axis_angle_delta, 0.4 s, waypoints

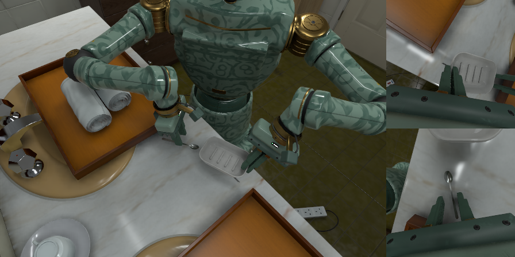R 509 -60 835, 1 21 -98, 100 -3 0, 28. L 577 139 876, 31 -40 -86, -27 -91 32, 3. Camera 886 72 1437, -56 -14 -82, -25 97 1

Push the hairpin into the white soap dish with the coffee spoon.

right position: 0.0 0.0 -0.4; rotation: 0.23 -0.91 -0.35 0.1
left position: -5.0 8.8 -0.6; rotation: 0.01 0.01 -1.00 4.1; gripper: 0.0
